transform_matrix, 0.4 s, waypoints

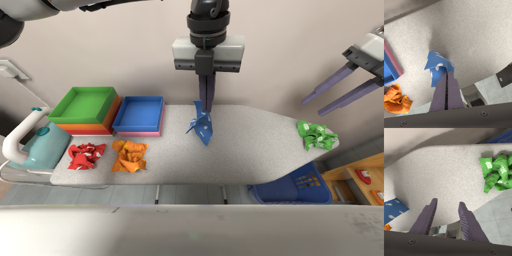R 419 -371 1065, 0 31 -95, -50 -82 -27, 48. L 401 -43 1081, -3 -9 -100, -24 -97 9, 2. Base. Head 0 55. Camera 142 0 1344, 57 0 -82, 0 -100 0
right matrix: 0.865 -0.501 -0.004 0.419 -0.475 -0.823 0.312 -0.371 -0.160 -0.268 -0.950 1.065; gripper: 0.048
left matrix: 0.971 -0.236 -0.034 0.401 -0.238 -0.967 -0.086 -0.043 -0.012 0.092 -0.996 1.081; gripper: 0.002
base: 0.000 0.000 0.000
head: 0.001 0.959

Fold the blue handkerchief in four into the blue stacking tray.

right matrix: 0.714 -0.700 -0.009 0.419 -0.623 -0.642 0.447 -0.324 -0.319 -0.313 -0.895 1.077
left matrix: 0.926 -0.373 -0.056 0.405 -0.377 -0.919 -0.115 -0.025 -0.008 0.128 -0.992 1.113; gripper: 0.000
head: -0.001 0.958
